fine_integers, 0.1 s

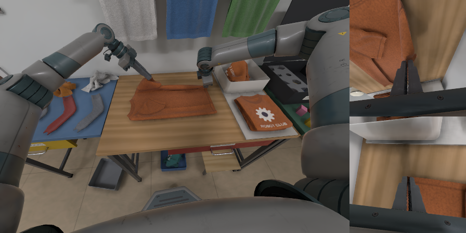R 714 -310 48, 38 -32 -87, -91 4 -41, 5. L 744 31 128, 0 -58 -81, 99 -10 7, 4. Base. Camera 131 -13 536, 60 -10 -79, -17 -99 0
71385,-30955,4824,-19836,22064,-7763,486,74351,3136,12837,19657,17351,-5546,378,0,0,0

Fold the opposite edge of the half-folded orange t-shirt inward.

70386,-30986,4787,-19217,21310,-7748,650,71727,3271,12329,21394,15009,-5567,569,0,1,0
